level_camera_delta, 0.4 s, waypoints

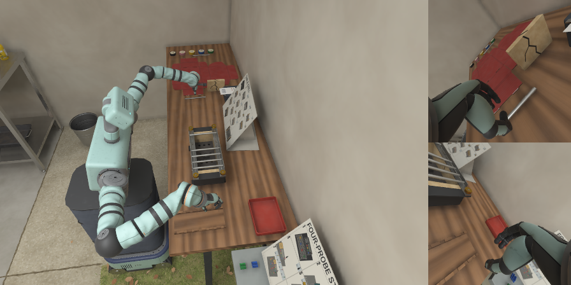R -15 977 577, 0 100 0, 91 0 40, 33, tips 13 17 105, 20 62 105, 5 62 106. L -136 1105 1568, 0 100 0, 13 0 -99, 10, tips 14 -23 90, 15 -56 92, 5 -36 62. Base. Camera 2026, 0 72 70, 100 0 0

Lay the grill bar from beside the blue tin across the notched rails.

R500500502500499499499t499500499i500501500m500499499 L500501501500500500499t500500500i499500499m500500501 B501625500
